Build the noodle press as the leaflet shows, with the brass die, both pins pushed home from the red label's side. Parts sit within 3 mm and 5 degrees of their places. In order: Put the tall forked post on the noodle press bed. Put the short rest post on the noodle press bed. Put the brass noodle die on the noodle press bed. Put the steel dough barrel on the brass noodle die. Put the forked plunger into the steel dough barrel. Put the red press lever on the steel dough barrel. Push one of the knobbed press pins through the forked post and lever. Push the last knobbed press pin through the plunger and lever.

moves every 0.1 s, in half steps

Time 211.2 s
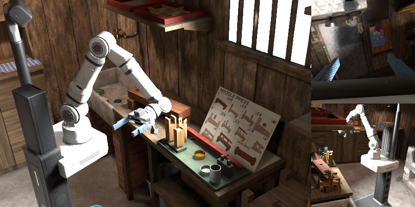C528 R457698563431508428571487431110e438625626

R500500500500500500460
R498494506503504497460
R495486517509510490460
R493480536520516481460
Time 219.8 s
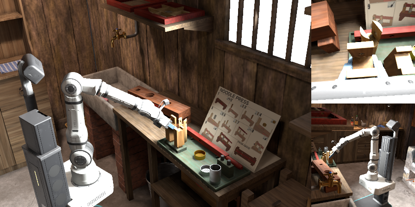C528 R513759666558573535552500415038e393678642

R496452507
R490448520
R482446547
R472446571500498500500
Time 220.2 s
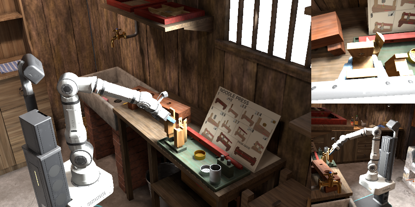C528 R511748670558573535552499415038e388678642

R463448587500496500500
R461452593500494500500
R461456595502494501500
R460460597502494501500
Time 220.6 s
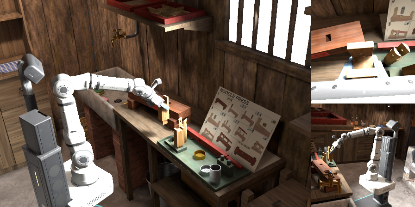C528 R503738689557574537555499416038e382678640

R460460597502494501500
R459462598500494500500
R461466599500494500500
R459468600502494501500
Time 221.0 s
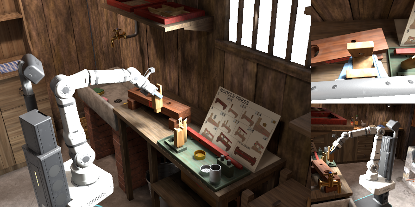C528 R495731710556573539558499419038e383678638

R459472600502494501500
R459474600501494498500
R459478600500494500500
R458480602502494501500
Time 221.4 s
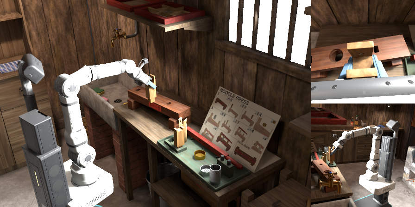C528 R486725731554573541561499421038e388678641

R458484602502494501500
R458486604502494501500
R458492604500494500500
R460496605500494500500
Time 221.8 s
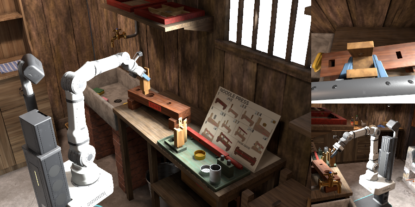C528 R477723753552573544564500423038e395678649

R458502602500494500500
R459504600502494501500
R460508597
R465514588
